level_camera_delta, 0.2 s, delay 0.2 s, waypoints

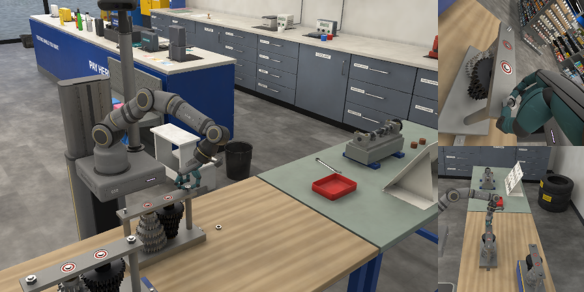R -105 726 1243, 0 100 0, -99 0 -16, 9, tips 15 24 90, 15 54 92, 5 38 53. Base. Camera 1733, 0 41 91, 100 0 0

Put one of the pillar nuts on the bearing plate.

R500499501500485500504t500498500i500501499m500500501 B500499500
